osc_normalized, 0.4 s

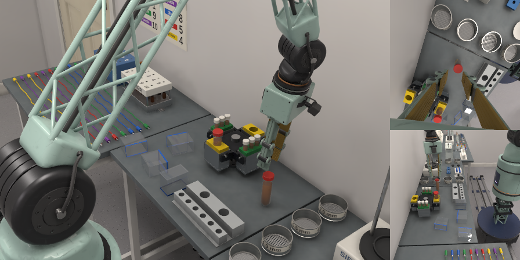R 664 97 169, -3 15 -99, -96 -29 -1, 45. Camera -90 -620 913, 48 69 -54, 82 -57 1

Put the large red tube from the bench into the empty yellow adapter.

[-0.022, -0.063, -0.085, 0.004, 0.020, -0.147, 0.49]
